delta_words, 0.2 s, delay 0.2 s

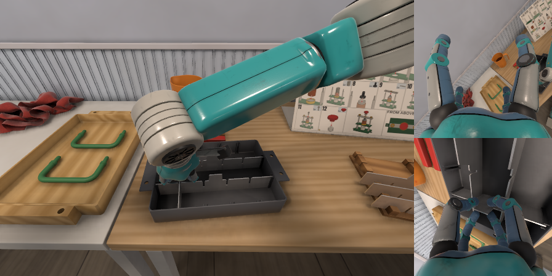R -63 302 271, -8 87 49, -64 33 -69, 25, tips 0 -19 123, 19 0 123, 0 19 123, -19 0 123. L -244 -225 189, 39 29 87, 92 -16 -36, 126, tips 0 73 123, 73 0 123, 0 -73 123, -73 0 123. Base. Head -20 38. Camera 363, 0 62 79, 100 0 0

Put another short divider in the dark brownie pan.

R right 38 up 51 tipnear 2 cw 2 tipright 2 close 1t500500499i501500500m500500500r500500500 L right 0 B500500500 E500500
